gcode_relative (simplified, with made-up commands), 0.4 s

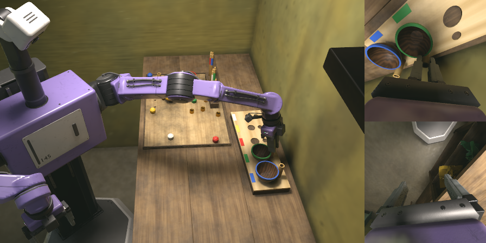R 355 -161 182, 0 0 -100, 0 100 0, 94. L 559 642 90, 26 5 -97, -20 98 0, 19. Base. Camera 930 -194 1058, -52 49 -70, 68 73 0

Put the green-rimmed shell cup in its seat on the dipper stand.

T2 G91 G1 X0.0 Y0.0 Z0.0 A0.0 B0.0 C0.0 S41.9
